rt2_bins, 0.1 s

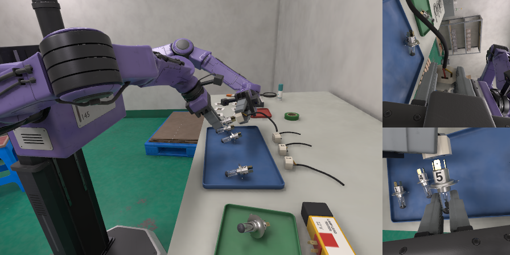R 494 89 116, 48 25 -84, 16 -97 -20, 15. L 574 100 139, -15 -98 -11, -34 -6 94, 29. Camera 571 -573 382, -22 90 -38, 97 21 -7

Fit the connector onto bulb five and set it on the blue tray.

0 128 128 128 128 128 128 255 125 128 127 128 128 128 251
